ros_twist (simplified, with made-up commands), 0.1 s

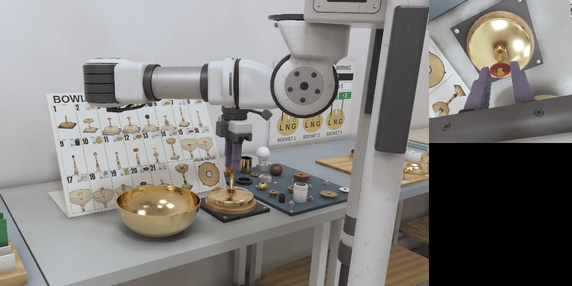R 428 -309 111, 0 0 -100, -64 77 0, 27. Base. Camera 179 738 425, 27 -93 -23, -96 -28 4

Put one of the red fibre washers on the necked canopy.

twist: {linear: {x: -0.004, y: -0.004, z: -0.091}, angular: {x: 0.00, y: 0.00, z: 0.00}}
gripper: {position: 0.021}
cmd_vel: {linear: {x: 0.000, y: 0.000}, angular: {z: 0.00}}
